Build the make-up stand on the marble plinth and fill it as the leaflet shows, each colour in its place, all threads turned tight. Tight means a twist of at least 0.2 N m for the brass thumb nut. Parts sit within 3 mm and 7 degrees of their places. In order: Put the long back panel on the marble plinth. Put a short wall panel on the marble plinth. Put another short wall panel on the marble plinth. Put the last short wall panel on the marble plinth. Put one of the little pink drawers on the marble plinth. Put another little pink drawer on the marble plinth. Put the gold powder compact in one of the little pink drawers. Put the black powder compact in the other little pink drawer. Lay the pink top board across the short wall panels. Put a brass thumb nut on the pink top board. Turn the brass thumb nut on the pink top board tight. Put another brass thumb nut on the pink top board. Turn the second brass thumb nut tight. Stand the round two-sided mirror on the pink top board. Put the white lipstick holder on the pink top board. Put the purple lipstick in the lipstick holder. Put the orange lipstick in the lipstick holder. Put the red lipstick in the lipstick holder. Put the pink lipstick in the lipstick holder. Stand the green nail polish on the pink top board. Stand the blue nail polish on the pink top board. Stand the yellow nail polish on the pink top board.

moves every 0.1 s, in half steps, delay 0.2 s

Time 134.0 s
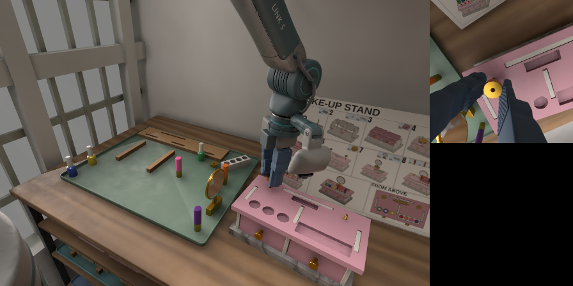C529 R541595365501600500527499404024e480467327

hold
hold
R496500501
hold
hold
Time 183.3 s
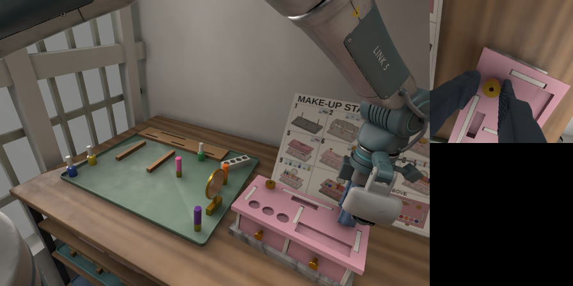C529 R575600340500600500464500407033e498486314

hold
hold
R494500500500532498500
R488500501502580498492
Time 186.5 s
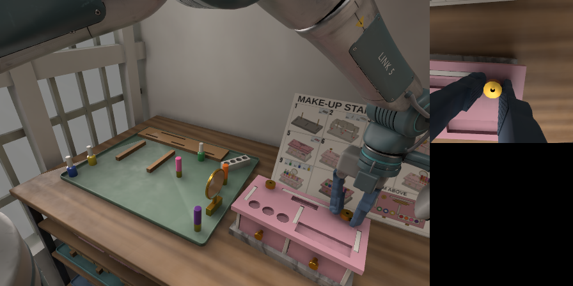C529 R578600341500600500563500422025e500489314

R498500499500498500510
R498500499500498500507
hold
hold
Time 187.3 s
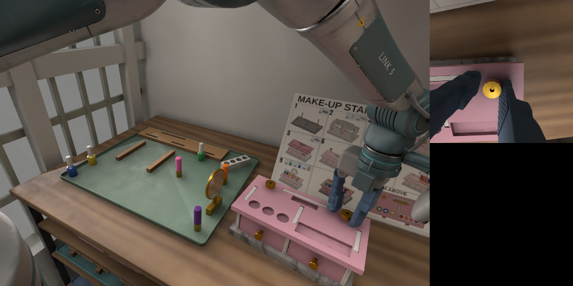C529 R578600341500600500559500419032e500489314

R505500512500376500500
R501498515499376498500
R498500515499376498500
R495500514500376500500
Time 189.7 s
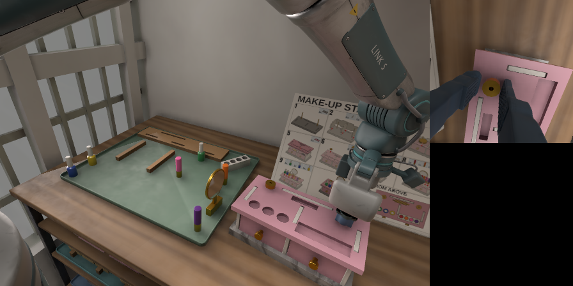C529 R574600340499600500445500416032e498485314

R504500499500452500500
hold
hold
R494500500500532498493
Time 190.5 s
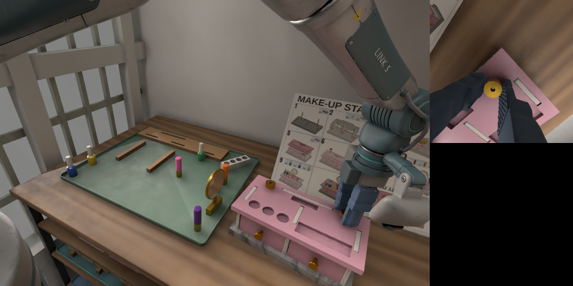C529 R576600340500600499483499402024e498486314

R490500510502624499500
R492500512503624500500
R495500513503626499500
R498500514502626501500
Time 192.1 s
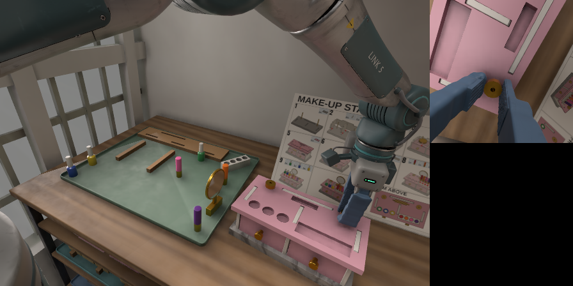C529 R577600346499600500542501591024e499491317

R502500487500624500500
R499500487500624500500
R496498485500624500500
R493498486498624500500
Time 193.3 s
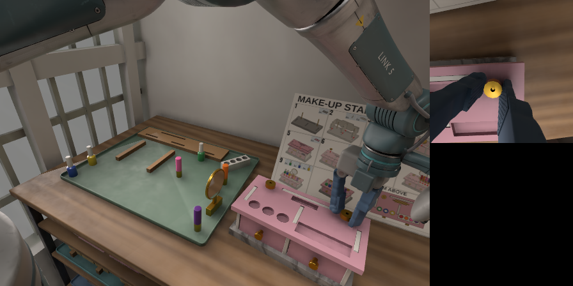C529 R578600341500600500559500419024e499489314

hold
hold
R497502500500488500500
R503500502500446500500
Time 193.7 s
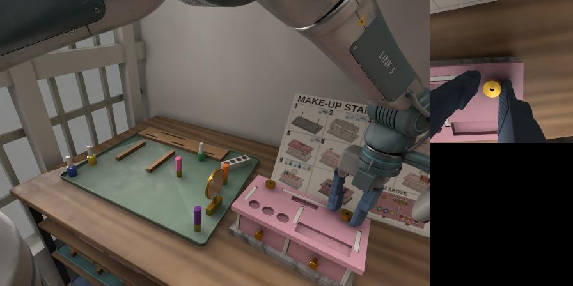C529 R578600341500600500558500419032e500489314

R508500506500402500500
R507500510500380500500
R502500513499376498500
R497500514499374498500
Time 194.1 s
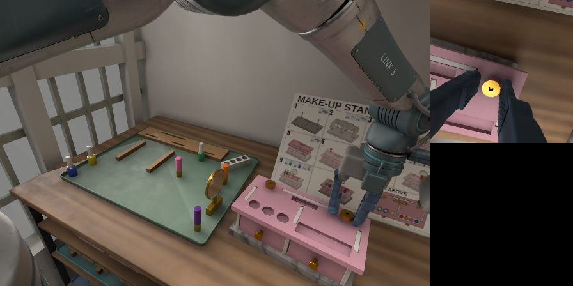C529 R580600341499600500588500453032e500491314

R494500515500374500500
R493500514500376500500
R490500514500376500500
R487500511500376500500
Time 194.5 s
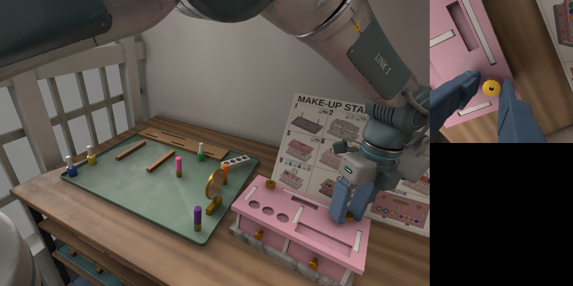C529 R580600344500600499592500538032e500492316

R484500510500376500500
R482500506500376500500
R481500502500374500500
R483500497500374500500
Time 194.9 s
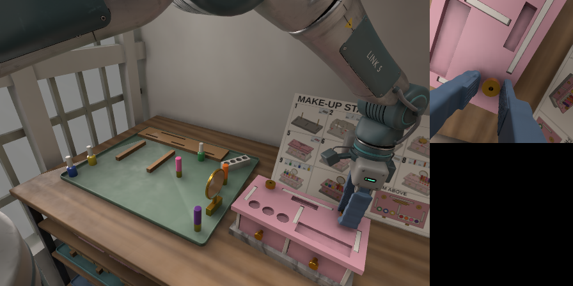C529 R577600347500600499530501595032e499491317

R482500493500376500500
R484500490500376500500
R486500488500376500500
R489500485500376500500
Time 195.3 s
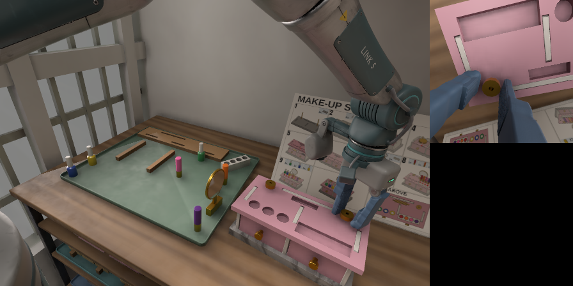C529 R574600346500600500445500584032e498487317

R491500485498376501500
R494500483497374499500
R498500484498374498500
R502500484500376500500
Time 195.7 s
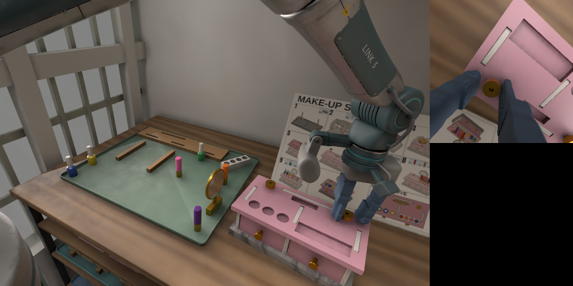C529 R573600344500600500401500512032e497485316

R505500487500376500500
R508500488500376500500
R510500490498374499500
R512500495499374498500
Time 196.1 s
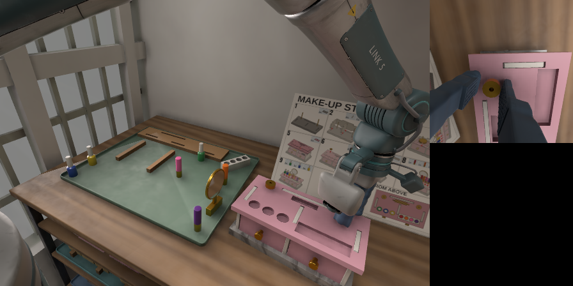C529 R574600341500600501428500431032e497485314

R511502499499386498487
R506500500500430500500
R500500500500474500500
hold
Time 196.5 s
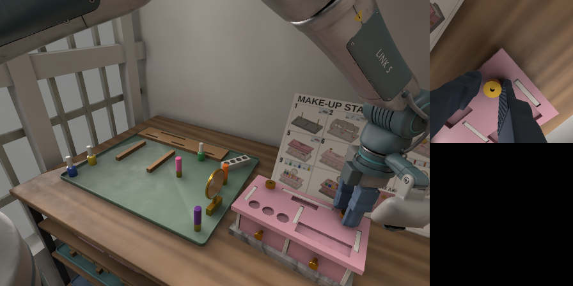C529 R576600340500600500502500400025e499487314

R496500500500512498500
R492500499500554498493
R488500501500598500504
R484500503502620500500
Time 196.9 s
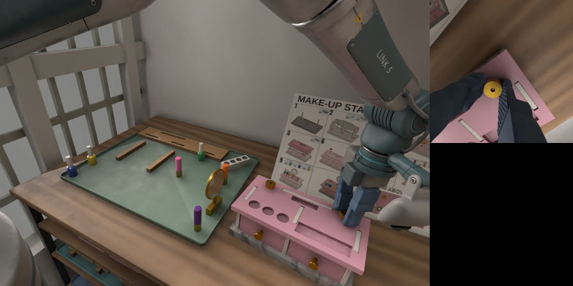C529 R576600340500600500500500400024e499488314

R485500506502624499500
R487500509503624501500
R489500512503624500500
R493500512503624500500
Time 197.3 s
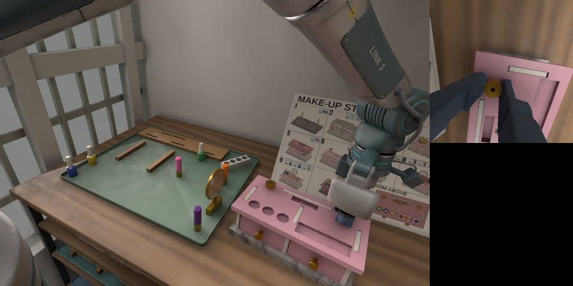C529 R574600341500600499426500433024e498485315

R496500514503626499500
R499500514502626498500
R502500514502624498500
R505500511502624500500
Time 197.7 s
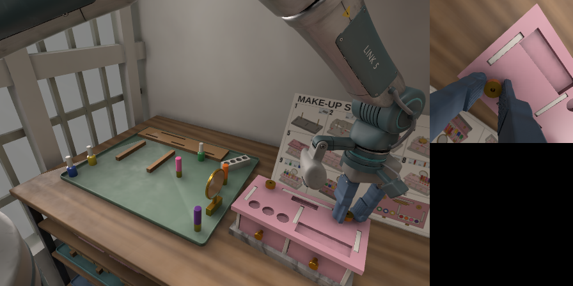C529 R573600343500600499401500514024e497486316

R507500510502624499500
R509500508502624499500
R511500506501624498500
R513500502501626498500
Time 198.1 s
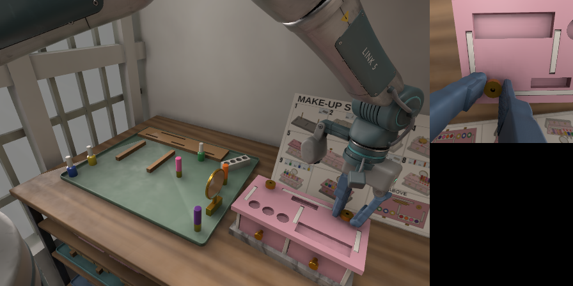C529 R575600346499600499447500585024e498488317

R513500499500626498500
R512500496500624498500
R511500494500624498500
R509500491499624498500
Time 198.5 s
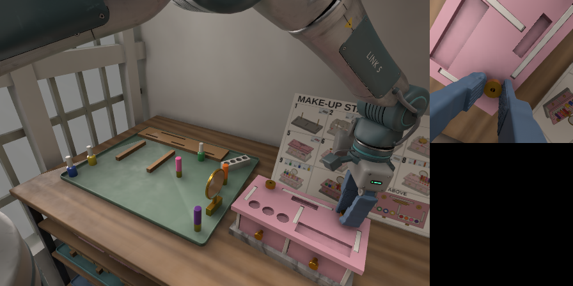C529 R577600346499600500522501598024e499490317

R507500490499624498500
R503500487500624497500
R500498487499626497500
R498500485500626500500
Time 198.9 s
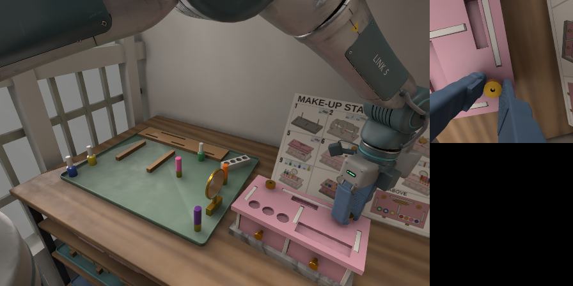C529 R579601344499600500593501536024e500492316

R495500486500624500500
R492500487500624500500
R491500489500614500500
R493500493500572500500
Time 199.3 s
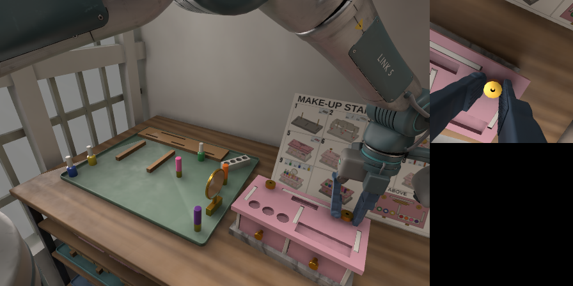C529 R579601342500600500587500451024e500491315

hold
hold
R498498499499500502510
R498498499500500500508
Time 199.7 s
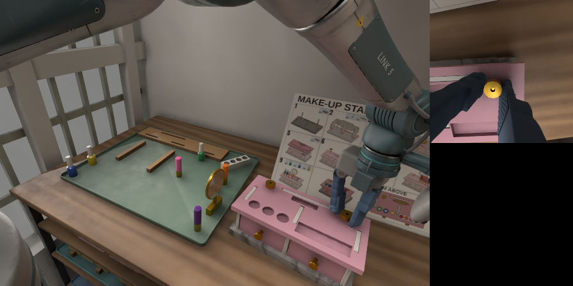C529 R578601341500600500559500419024e499489314

R498498499500500500500
hold
R496502499
R499500502500472500500
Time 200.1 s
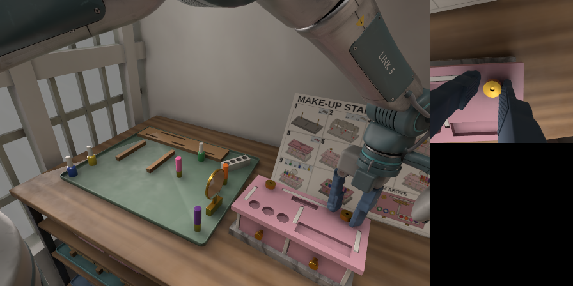C529 R578600341500600500559500419032e499489314

R505500504500428500500
R508498506500394500500
R505500512500384500500
R501500513500382500500
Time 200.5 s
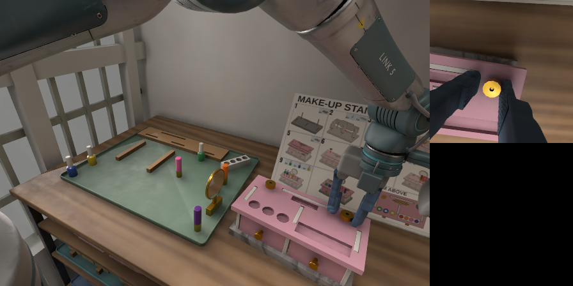C529 R579600341500600499581500441032e500490314

R498502513500382500500
R495500513500382500500
R493500513500384498500
R489500513501384498500
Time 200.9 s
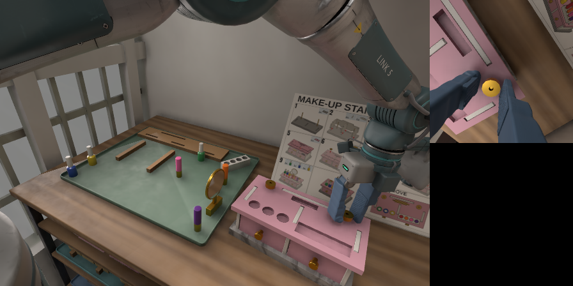C529 R580600344500600499598501520032e500492316

R487498511500384500500
R485500508500384500500
R484500505500384500500
R483500501500382500500
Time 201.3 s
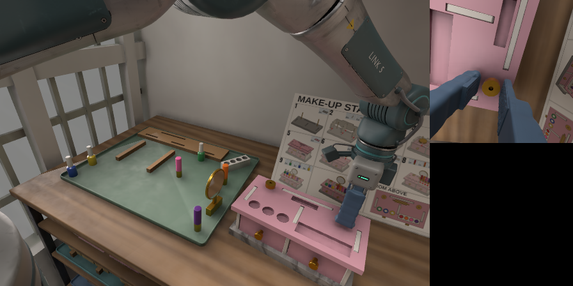C529 R578600346500600499552500585032e499491317

R483498498500382500500
R482500494500384500500
R483500493500384500500
R487500490500384500500
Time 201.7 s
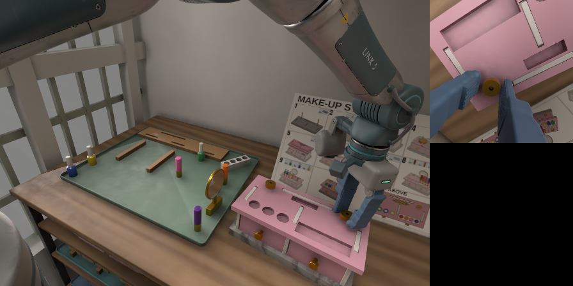C529 R575600347501600500472500596032e498488317

R489500488498384499500
R490500487497384500500
R491500487498382501500
R497500486498382501500
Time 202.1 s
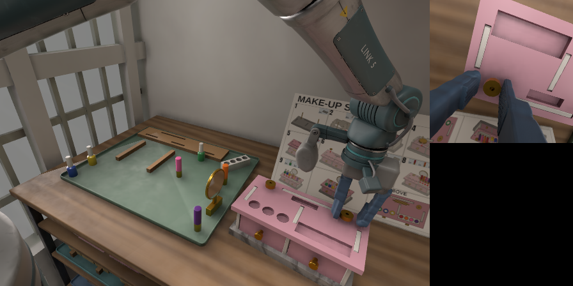C529 R573600345501600500411501545032e497485316

R502500486500384500487
R503502490500412500500
R502502494500456500500
hold
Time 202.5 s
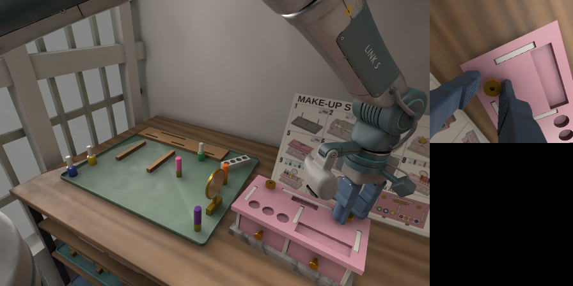C529 R573600342500600500406500466032e497485315

hold
R496500503501532498500
R496500507501578498492
R497500512501614498500
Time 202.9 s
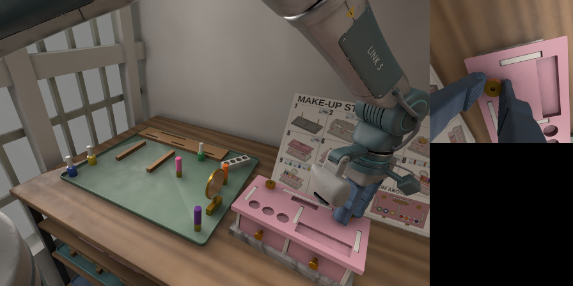C529 R573600342499600500409499457025e498485315

R499500512500624498500
R502500512500624498500
R505500511502624498500
R506500508501626497500
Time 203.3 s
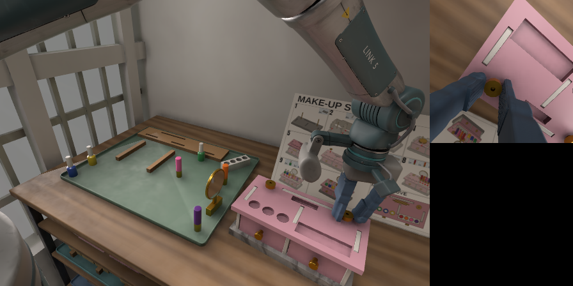C529 R573600344499600500406500533025e497486316

R508500507502626499500
R509500505501624498500
R511500501501624498500
R508500500500610498500
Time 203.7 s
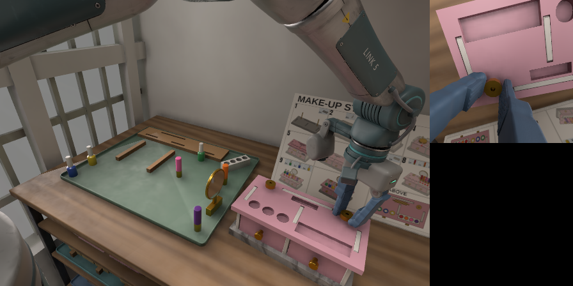C529 R575600346499600500466500594025e498488317

R506500498500590498500
R506500497500574498500
R503500497500568500500
R503500497500568500500
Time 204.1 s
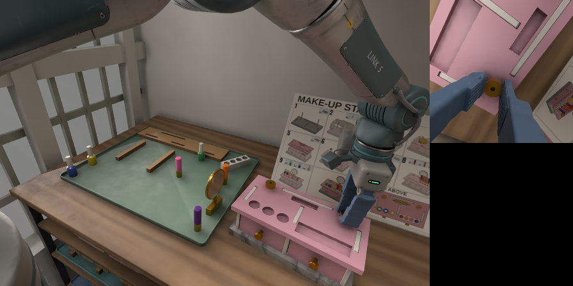C529 R577600346500600500536500593025e499490317

R504500495500568500500
R504500495499568498500
R503500494499568499500
R502500494500568500500
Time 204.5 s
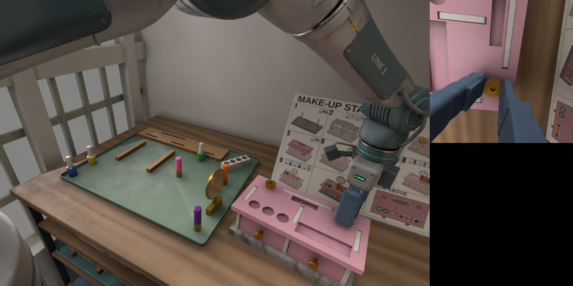C529 R579600345500600500575500566025e500491317

R500500493500568500500
R501500494500558500500
R499500496498540499500
R498500498500528500500
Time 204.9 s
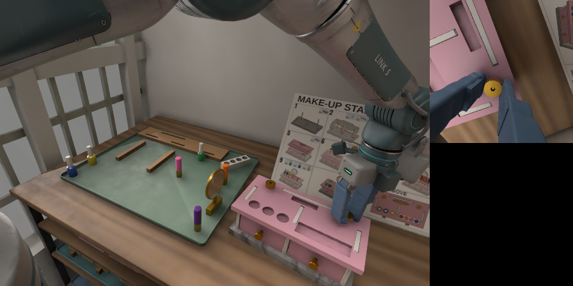C529 R579600344500600500595500530025e500492316

R498500498500524500504
R498500498500524500500
R498500498500524500500
R498500498500522500500
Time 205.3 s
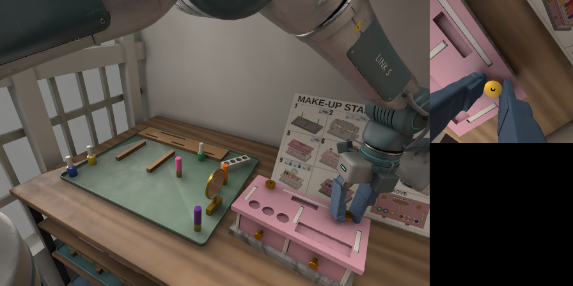C529 R579600343500600500600500505024e500491316

R498500496500522500500
R498500496500524500500
R498500500500496500500
hold
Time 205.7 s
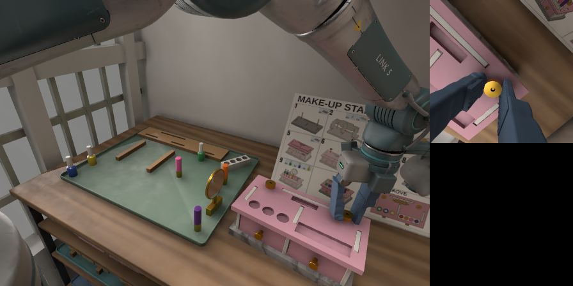C529 R579600343500600500599500489024e500491315

hold
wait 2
R498500498500506500500
R498500498500510500500
R498500498500510500500
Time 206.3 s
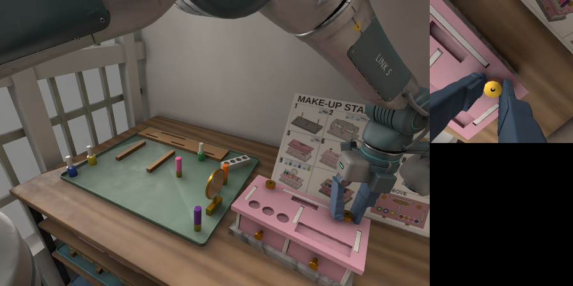C529 R579600343500600499600500493024e500491315

hold
hold
R498500498500502500510
R498500498500502500508
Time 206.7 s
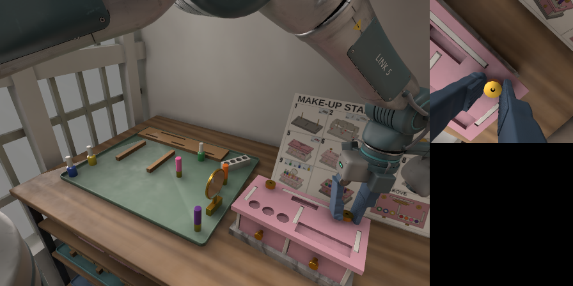C529 R579600343500600499599500488024e500491315

hold
hold
R496498500
R496490500
R496480502500496500500
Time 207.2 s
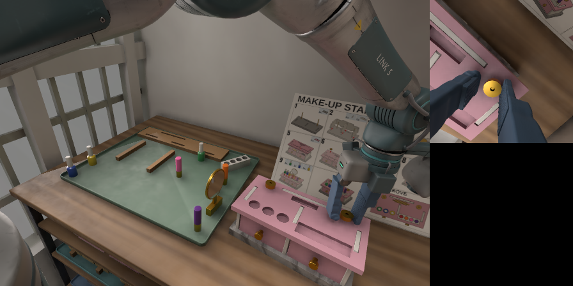C529 R579600343500600499599500488032e500491315

R490458513500484500500
R477440527500470500488
R454434548500444500500
R435446561500422500500
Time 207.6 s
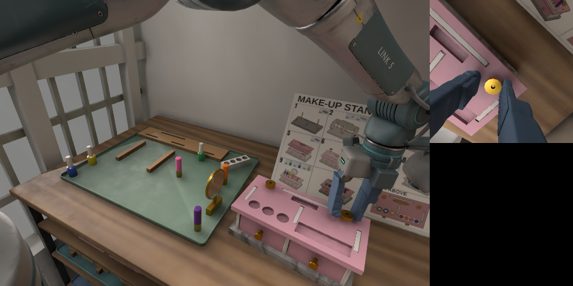C529 R579597343500600499600500491032e499489315

R420468563500406500500
R412480556500400500500
R404490545499398502500
R400492540499400502500
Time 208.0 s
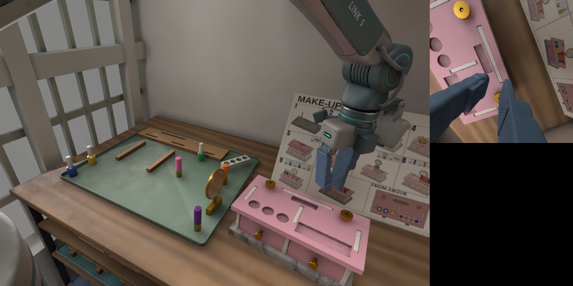C529 R568586355501600500592499540020e491477320

R396496532500400503500
R394496526501398502500
R390500520501398502500
R390500520500400500500
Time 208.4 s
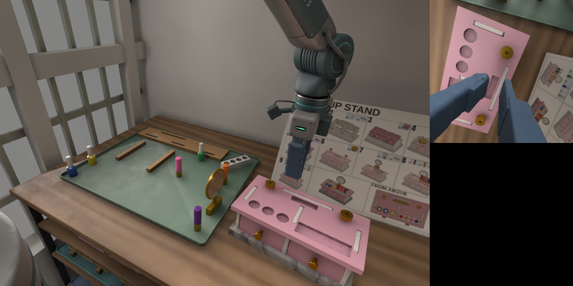C529 R551584363501600499551500586020e480465324

R389504518498400500500
R388504517498400502500
R392510515499402502500
R402514514499410502500
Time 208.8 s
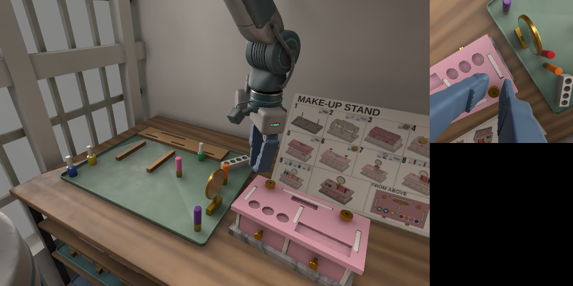C529 R527584368501600500473501596020e469456326

R426516513499432502500
R450512510500456503500
R477508503501478502500
hold
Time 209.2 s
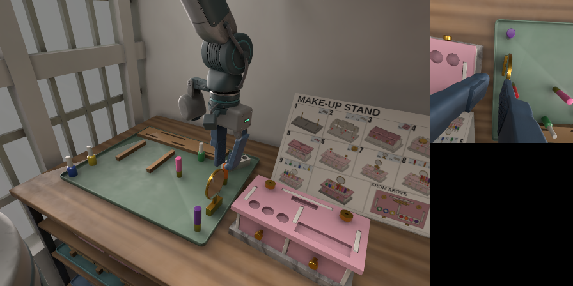C529 R507586371501600499422501563020e460451329

hold
R498500501
hold
R497504499
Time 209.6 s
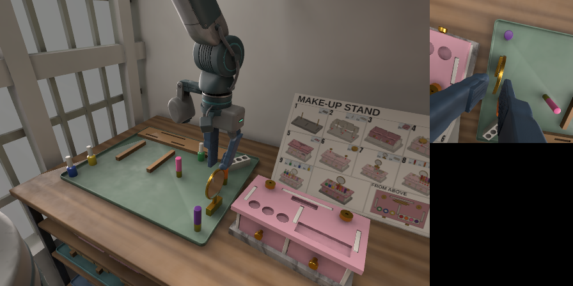C529 R504587372500600500416500555020e459451329

R498510497
R498524497
R500538496
R501548497
